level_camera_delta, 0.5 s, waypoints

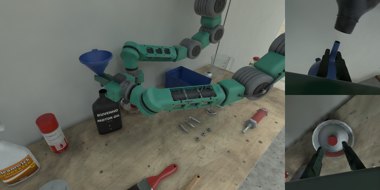R -58 485 675, 0 100 0, 95 0 30, 56. L -180 276 524, -84 -14 52, -53 2 -85, 17. Base. Camera 567, -1 58 81, 100 2 0

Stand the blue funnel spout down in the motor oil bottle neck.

L497517499498500501495 B500500500
